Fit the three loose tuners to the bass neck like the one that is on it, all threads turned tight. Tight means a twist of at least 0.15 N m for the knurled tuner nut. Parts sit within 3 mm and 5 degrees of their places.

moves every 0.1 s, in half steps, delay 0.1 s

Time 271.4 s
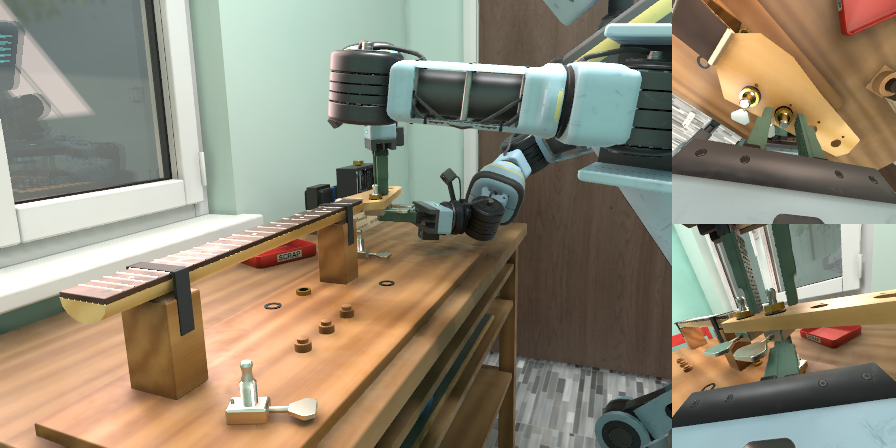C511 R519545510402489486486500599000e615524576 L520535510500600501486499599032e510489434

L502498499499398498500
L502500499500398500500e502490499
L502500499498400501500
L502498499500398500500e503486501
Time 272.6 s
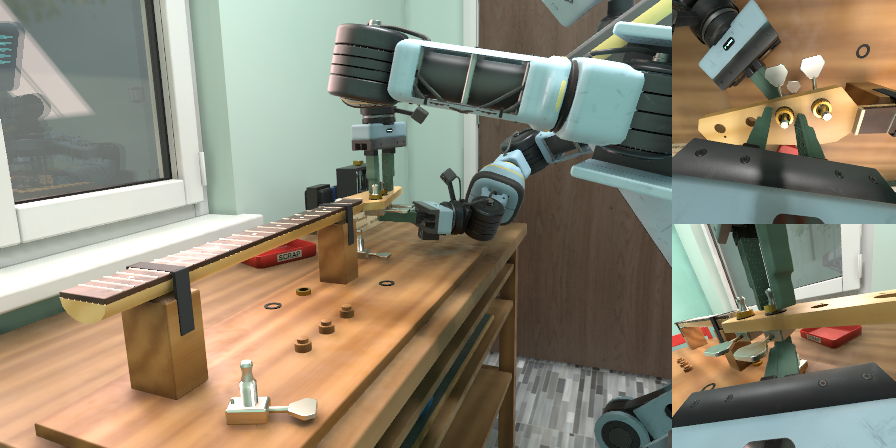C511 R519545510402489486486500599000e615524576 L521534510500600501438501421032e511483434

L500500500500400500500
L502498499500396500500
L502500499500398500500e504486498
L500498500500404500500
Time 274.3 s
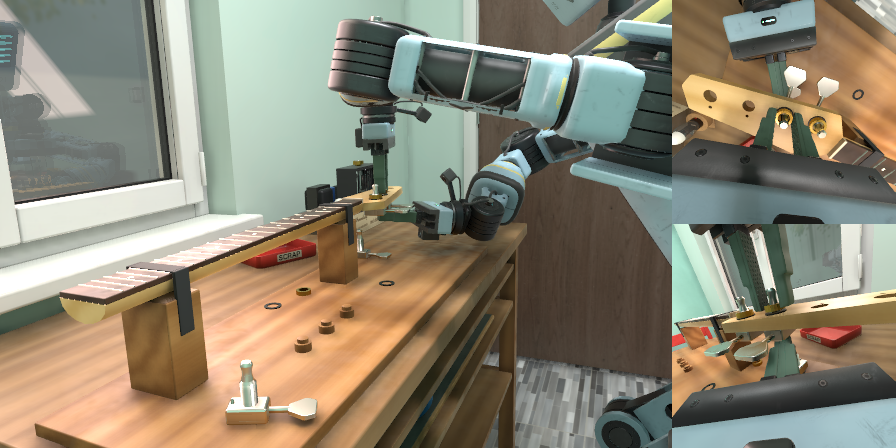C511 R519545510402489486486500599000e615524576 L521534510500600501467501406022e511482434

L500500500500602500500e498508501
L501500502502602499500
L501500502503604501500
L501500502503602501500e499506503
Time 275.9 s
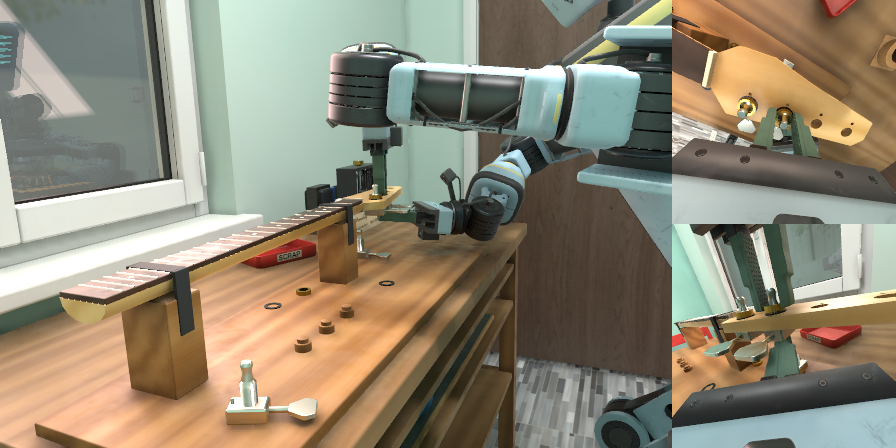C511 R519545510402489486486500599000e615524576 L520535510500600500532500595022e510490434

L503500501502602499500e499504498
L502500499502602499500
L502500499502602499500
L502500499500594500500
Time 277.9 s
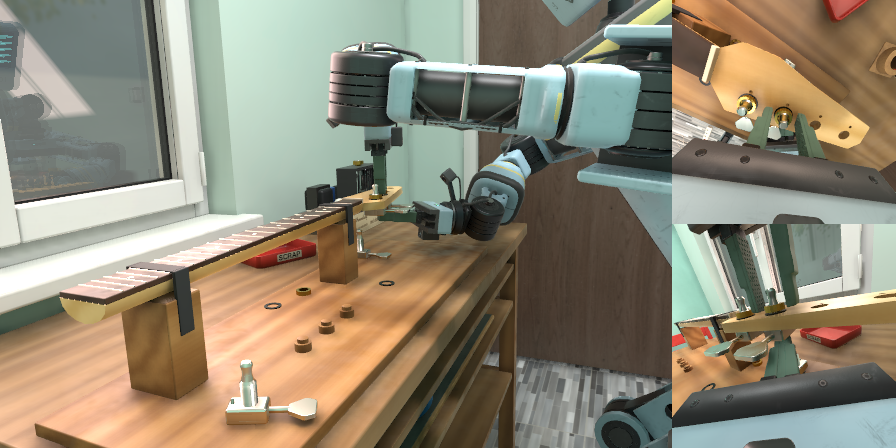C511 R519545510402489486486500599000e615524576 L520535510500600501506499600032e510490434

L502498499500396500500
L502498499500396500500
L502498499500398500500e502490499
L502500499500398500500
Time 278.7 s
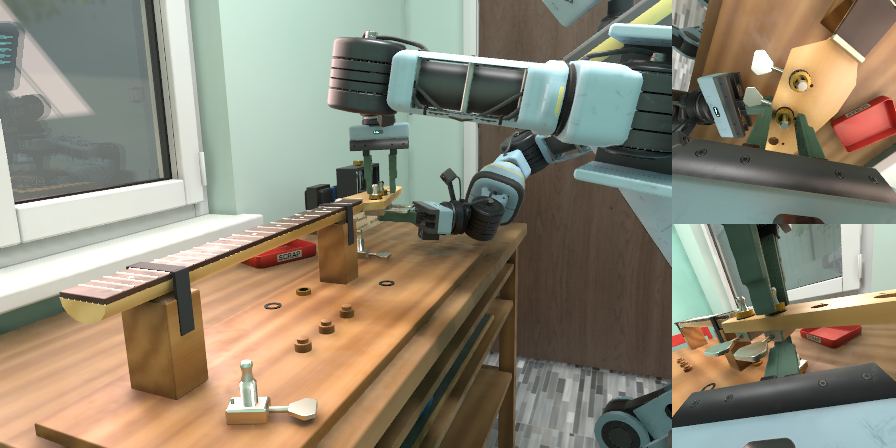C511 R519545510402489486486500599000e615524576 L521535510500600501400500507032e510486434

L502498499500396500500
L503498501500398500500
L502500499500398500500e503488501
L500500500500398500500
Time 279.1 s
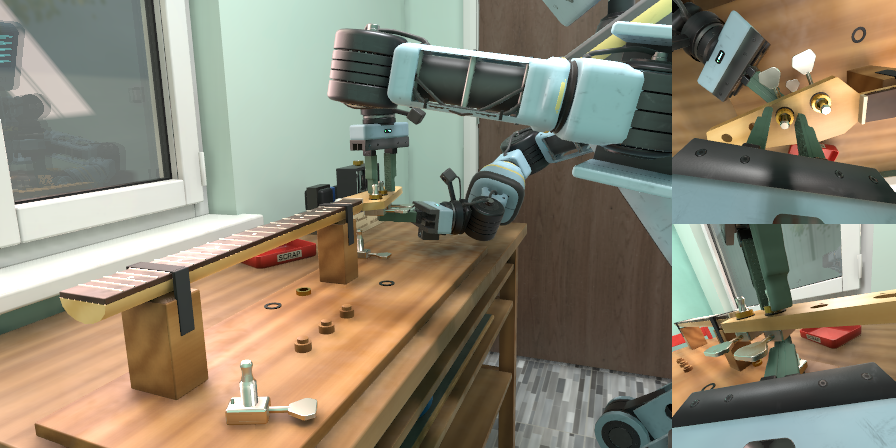C511 R519545510402489486486500599000e615524576 L521535510500600501425501434032e510484434

L502498499500396500500
L502500499500396500500e504484498
L502500499500398500500
L500498500500398500500
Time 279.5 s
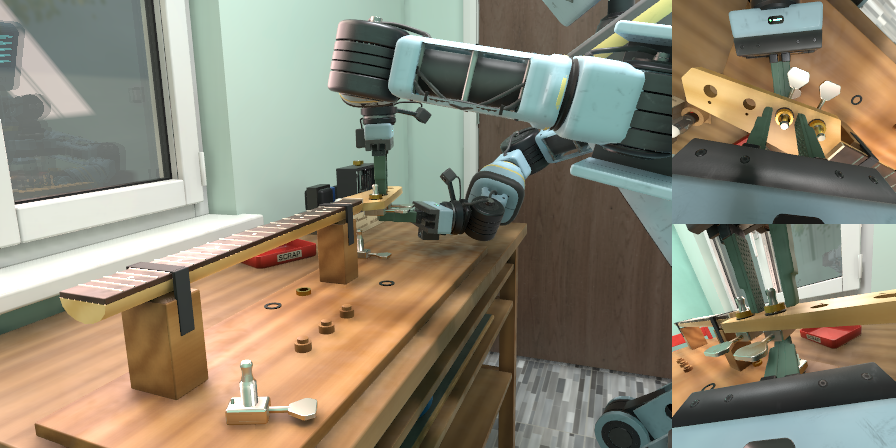C511 R519545510402489486486500599000e615524576 L521535510500600501493501400032e511481434

L500500500500406500500e504488498
L502498499500440500500
L502498499
hold
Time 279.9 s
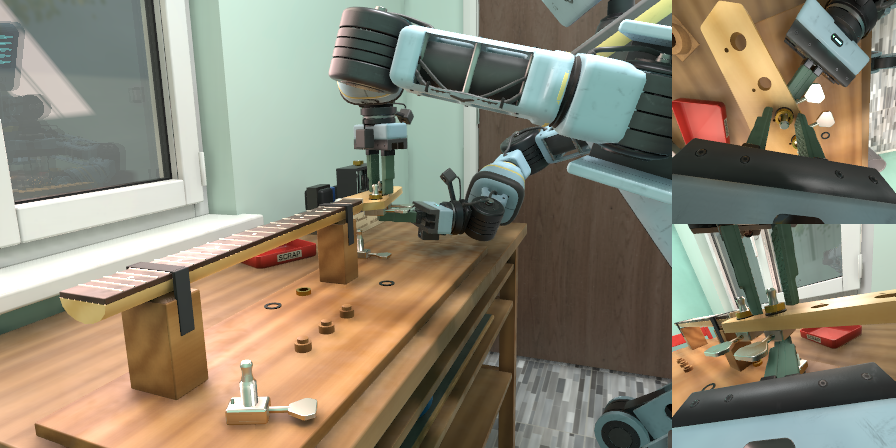C511 R519545510402489486486500599000e615524576 L521535510500600501554501416032e512478434

hold
L502500499500522500467
L502500499500546500500
L500500500500572500500
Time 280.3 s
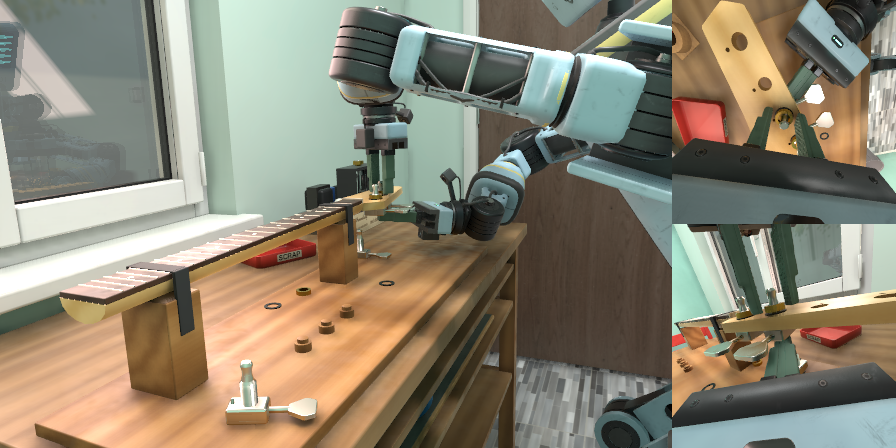C511 R519545510402489486486500599000e615524576 L521535510500600501549501413026e512479434

L500500500500592500500e498508501
L500500500502602499500
L500500500500602500500
L500500500500604500500e498508501
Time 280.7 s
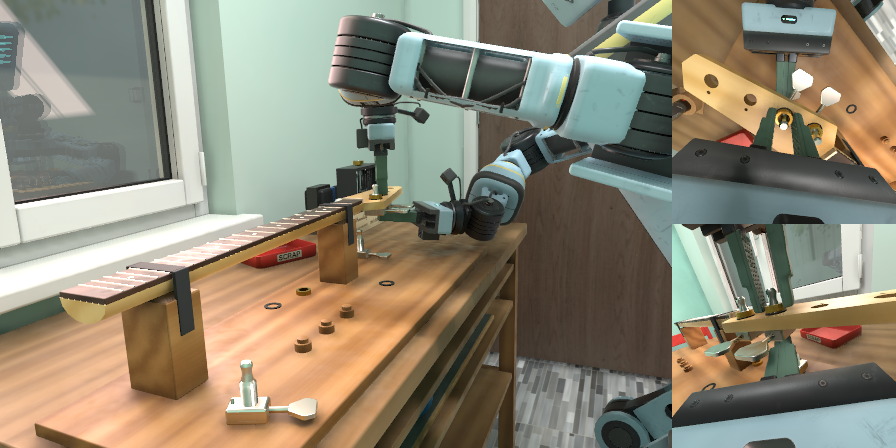C511 R519545510402489486486500599000e615524576 L521535510500600501487501401023e511481434

L500500500502602499500
L501500502503602501500
L501500502503604501500
L501500502502604499500e499506503
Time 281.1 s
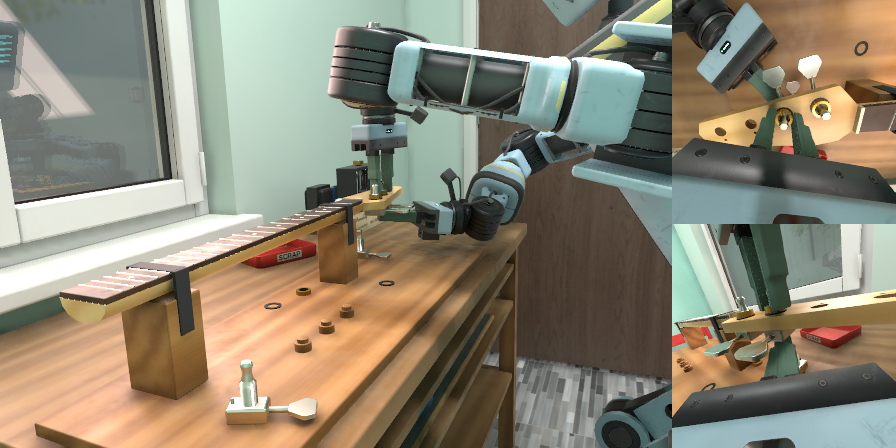C511 R519545510402489486486500599000e615524576 L521535510500600500421500438023e510484434

L501500502500602500500
L501500502500602500500
L502500504502604499500
L504500503502602499500e499508503
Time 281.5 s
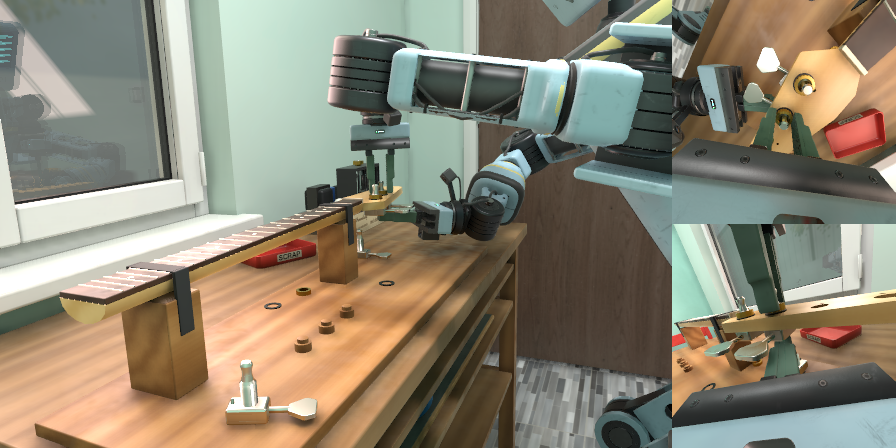C511 R519545510402489486486500599000e615524576 L520535510500600500401500512023e510486434

L504500503502604499500
L504500503502604499500
L504500503502604499500e498506501
L504500503500602500500
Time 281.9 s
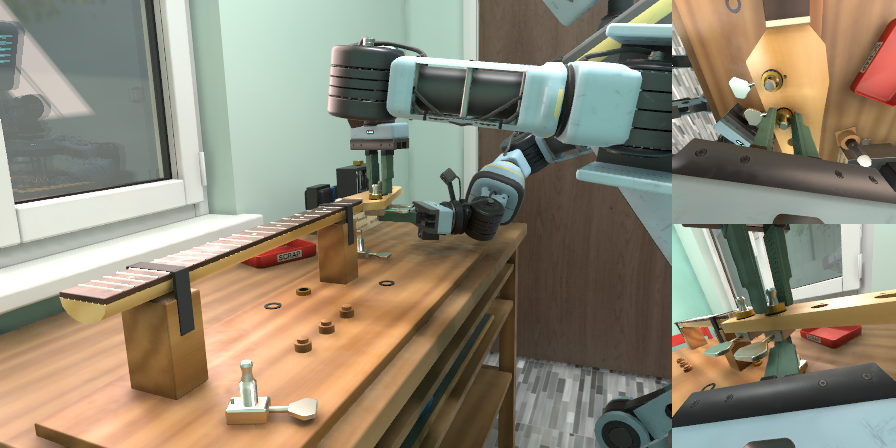C511 R519545510402489486486500599000e615524576 L520535510500600500439500579023e510489434

L504500503500604500500
L505500502502604499500e499506503
L504500500502602499500
L504500500500604500500
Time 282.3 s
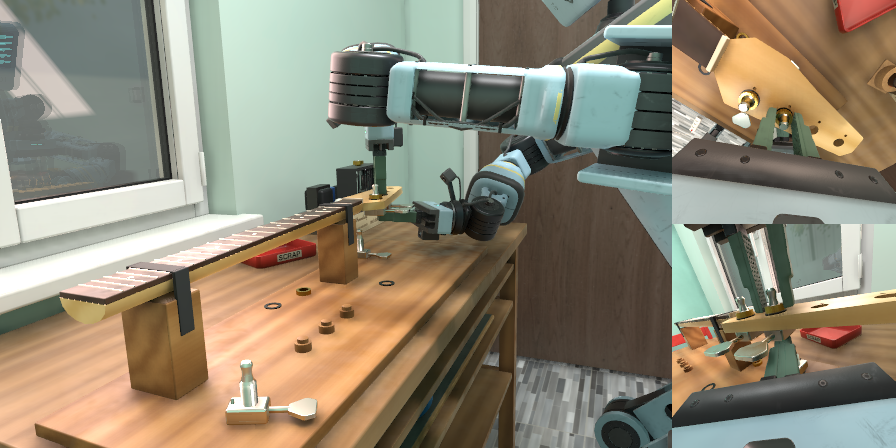C511 R519545510402489486486500599000e615524576 L520535510500600500511500599023e510490434

L504500500500604500500e500502500
L504500500502604499500
L504500500500604500500
L504500498500602500500
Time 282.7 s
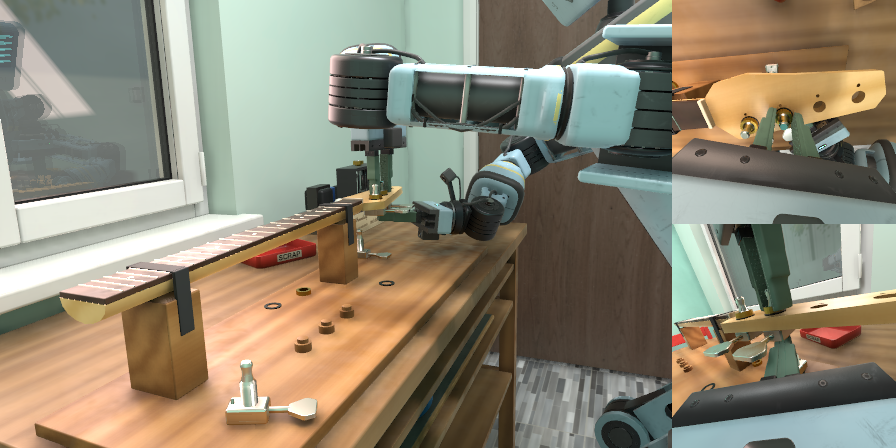C511 R519545510402489486486500599000e616524576 L520535510500600501578500562023e509491435

L502500499499596498500e499506498
L502500499500560500500
L502500499500520500500
hold
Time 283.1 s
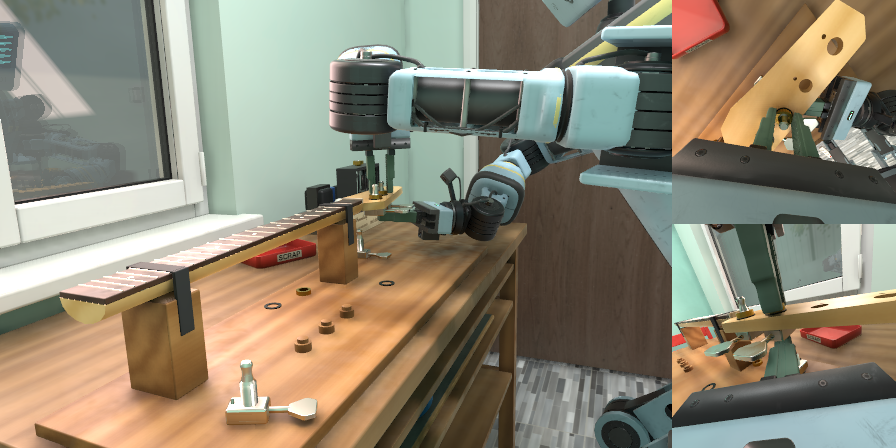C511 R519545510402489486486500599000e615524576 L520535510499600501600500503023e509492435

hold
L502500499500478500510
L502500499500452500509
L502500499500426500500e500492496
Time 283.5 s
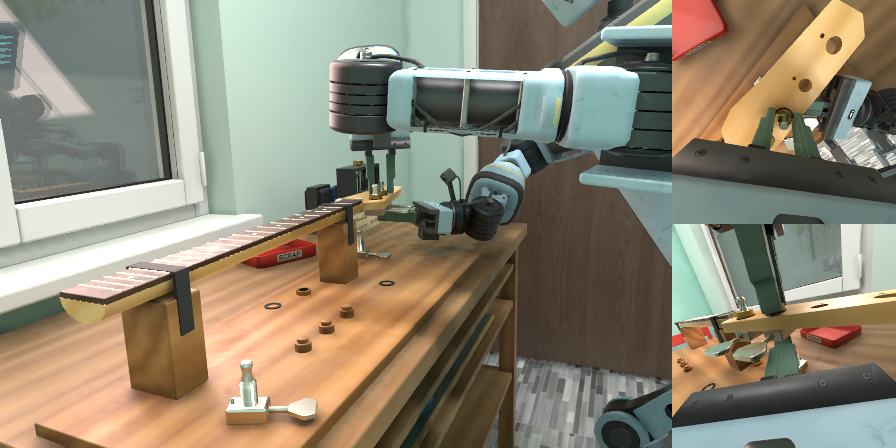C511 R519545510402489486486500599000e615524576 L520535510500600501600500508032e509492435

L500498500500408500500
L500498500500400500500
L502500499500396500500e501494502
L502500499500396500500
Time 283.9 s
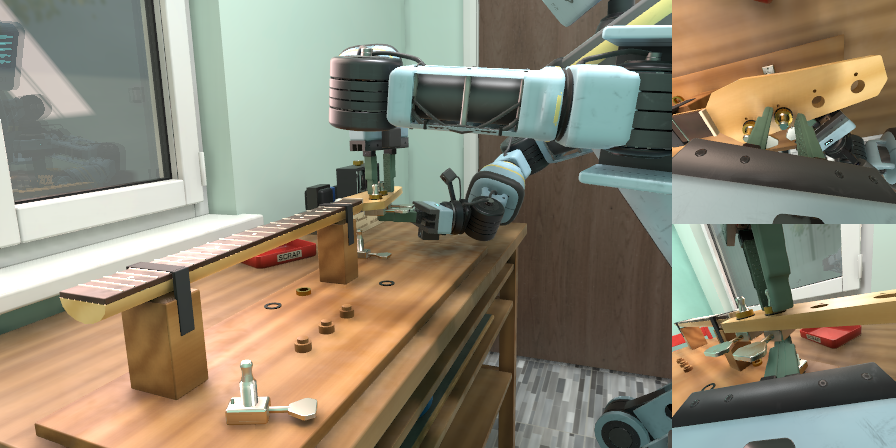C511 R519545510402489486486500599000e615524576 L520535510500600501575500567032e509491435

L502498499500396500500e500492496
L502500499500398500500
L500498500500396500500e500492496
L500498500500396500500
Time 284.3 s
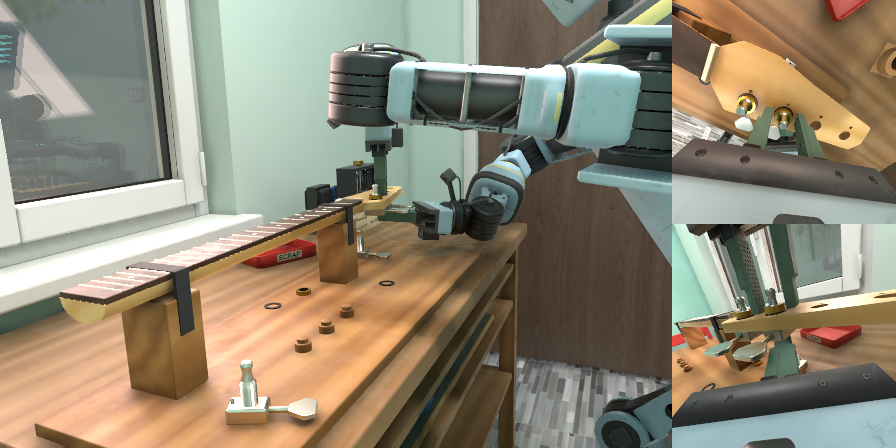C511 R519545510402489486486500599000e615524576 L520535510500600501506499600032e510490434

L502498499500396500500e500492500
L502500499500396500500
L502500499500396500500e502490499
L502500499500394500500
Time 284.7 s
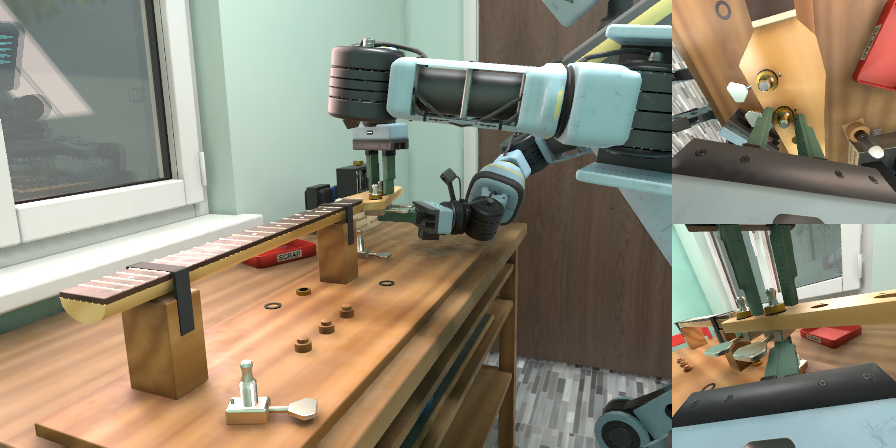C511 R519545510402489486486500599000e615524576 L520535510500600501433499575032e510488434

L502498499500396500500e503486501
L502500499499396498500
L500498500500396500500
L500498500500396500500e502490499
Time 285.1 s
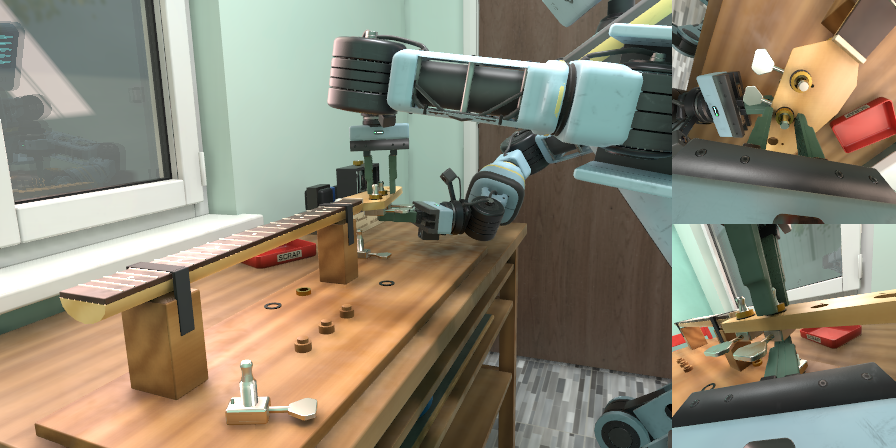C511 R519545510402489486486500599000e615524576 L521535510500600501400500505032e510486434

L502500499500396500500
L502500499500396500500e503488501
L502500499500396500500
L502498499500398500500
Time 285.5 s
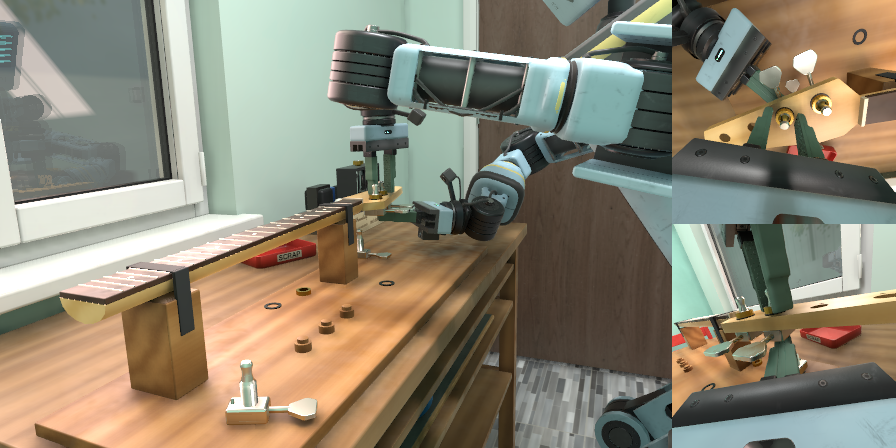C511 R519545510402489486486500599000e615524576 L521535510500600501426500432032e511484434

L502498499500398500500e503486496
L500500500500398500500
L500498500500396500500
L502498499500396500500e504484498
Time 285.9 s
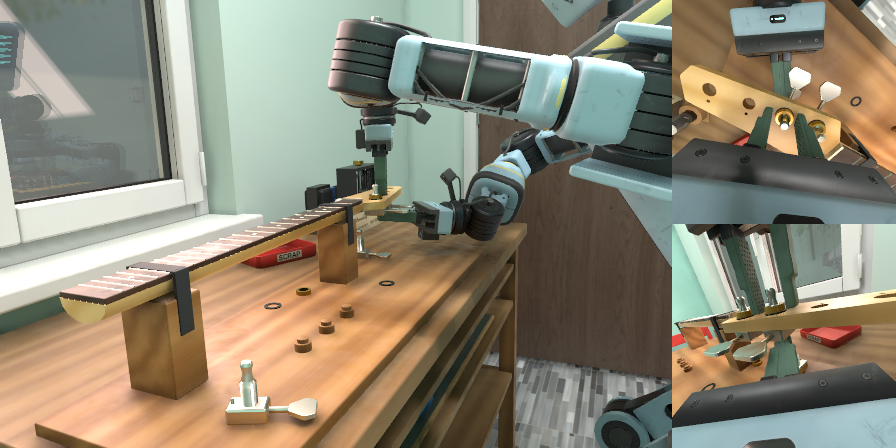C511 R519545510402489486486500599000e615524576 L521535510500600501495501400032e511481434

L502500499500402500500
L502500499500440500500
hold
hold
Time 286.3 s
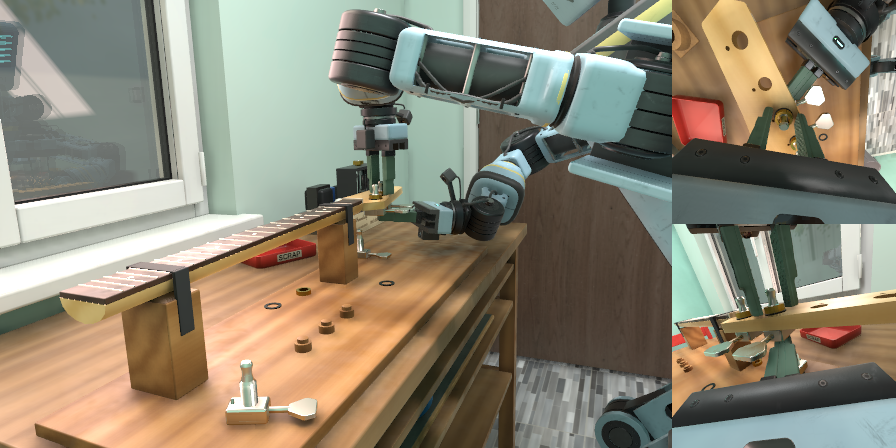C511 R519545510402489486486500599000e615524576 L521535510500600500557500418032e512479434

L500498500500500500500
hold
L502500499500504500468
L502500499501522502500
L502500499501544502500
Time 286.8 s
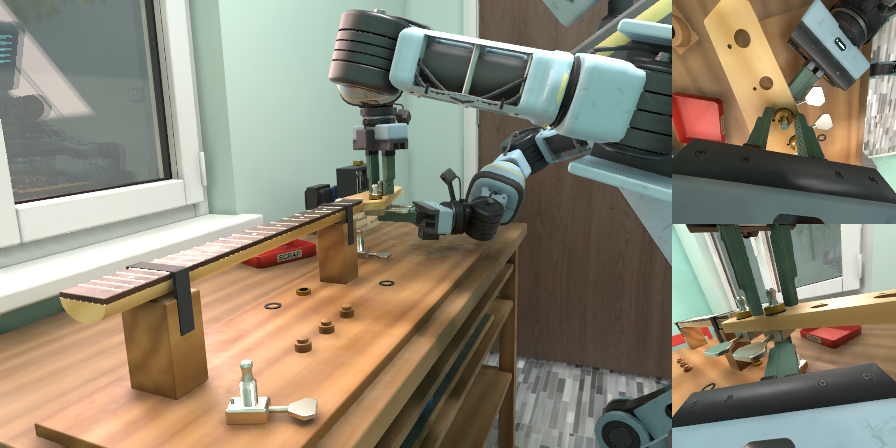C511 R519545510402489486486500599000e615524576 L521535510500600500555500417025e512479434

L500498500500570500500e499504498
L500498500500590500500
L500498500502600499500
L500498500502602499500e496510497
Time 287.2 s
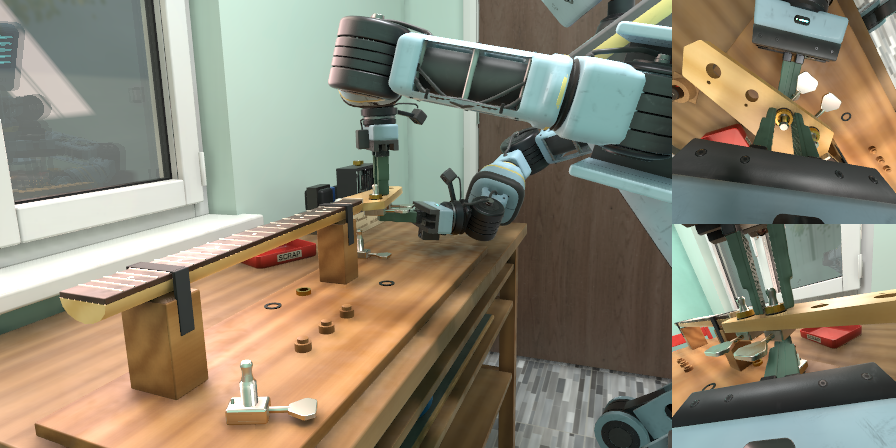C511 R519545510402489486486500599000e615525576 L521535510500600500501500400023e511481434

L500498500501600502500
L500498500501602502500
L501498502502602499500e497512499
L501498502500600500500
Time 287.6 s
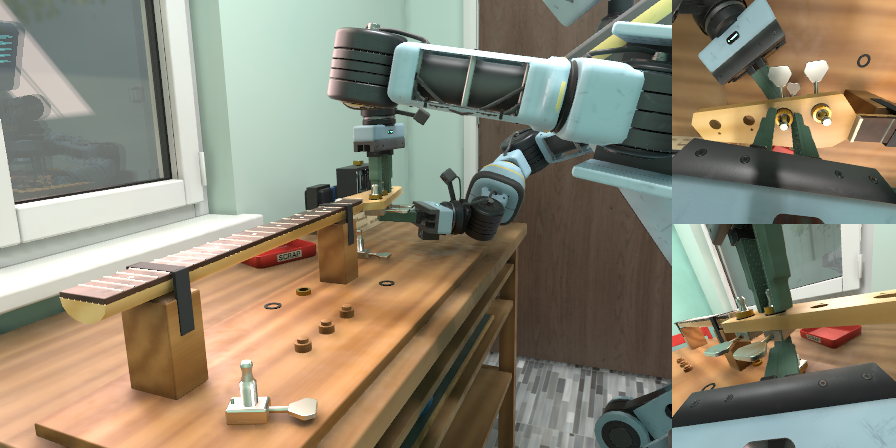C511 R519545510402489486486500599000e615524576 L521535510500600501431500428023e510484434

L501500502500600500500
L501500502502602499500e498506496
L501500502502604499500
L501500502500602500500
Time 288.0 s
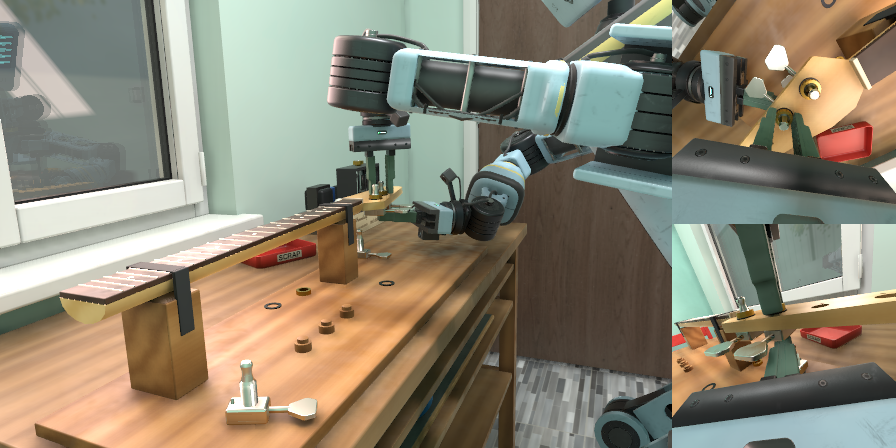C511 R519545510402489486486500599000e615524576 L520535510500600501400500496023e510486434

L501500502500600500500e499508503
L503500501502602499500
L504500503502602499500
L503500501500602500500e499506503
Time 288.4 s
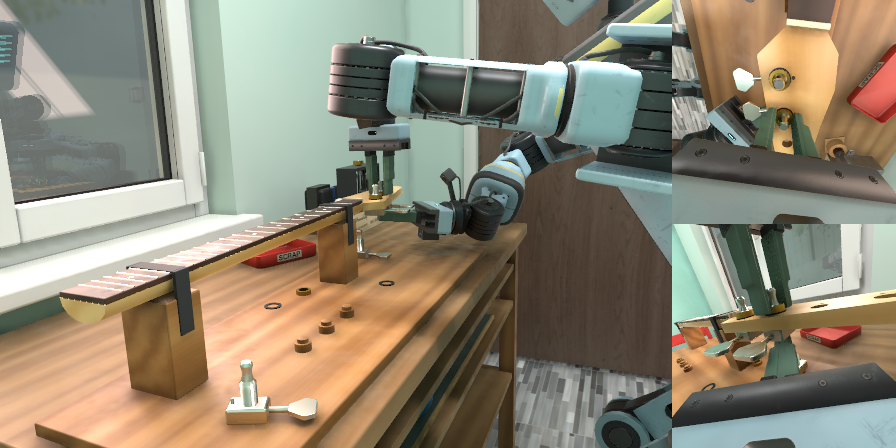C511 R519545510402489486486500599000e615524576 L520535510500600501425500566023e510488434

L503500501500604500500
L500500500500602500500
L500500500501602502500e499504498
L500500500503596501500
